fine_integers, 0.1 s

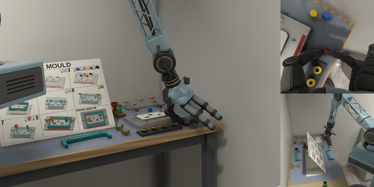R 755 -301 812, 32 -21 -92, -31 -94 11, 29, tips 0 -28 158, 30 125 157, 0 25 160, -30 125 157. Camera -428 -617 1198, 90 39 -21, 39 -92 -5
75534,-30086,81204,28960,-4389,5319,2888,0,-2750,15791,3034,12468,15681,0,2468,16000,-3034,12464,15684

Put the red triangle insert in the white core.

75551,-30073,81186,28954,-4392,5324,2717,0,-2505,15785,3034,12465,15723,0,2322,15996,-3034,12463,15725
